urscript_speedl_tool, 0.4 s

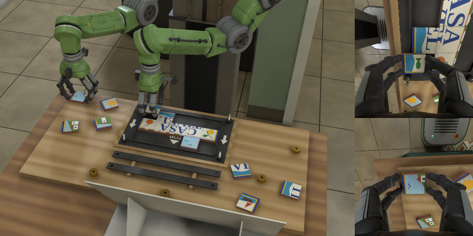R -325 972 1211, 0 100 0, 96 0 -26, 57, tips 18 -36 147, 18 37 146, -18 36 146, -18 -36 146. L -76 961 1135, 0 100 0, -25 0 -97, 45, tips 18 30 147, 18 -31 147, -18 -31 146, -18 30 146. Base. Camera 1004, 0 66 75, 100 -1 0

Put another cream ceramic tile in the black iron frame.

speedl(in_tool([0.000, 0.000, 0.000, 0.00, 0.00, 0.00]), a=5) # right
rq_move(154) # right
set_thumb([0.000, 0.013, 0.000]) # right
set_index([0.000, -0.015, 0.001]) # right
set_middle([0.000, -0.013, 0.001]) # right
set_ring([0.000, 0.014, 0.000]) # right
speedl(in_tool([0.004, 0.000, 0.002, 0.00, 0.00, 0.00]), a=5) # left
rq_move(193) # left
set_thumb([0.000, 0.014, 0.003]) # left
set_index([0.000, -0.018, 0.003]) # left
set_middle([0.000, -0.019, 0.004]) # left
set_ring([0.000, 0.015, 0.003]) # left
set_base([0.000, 0.000, 0.000])
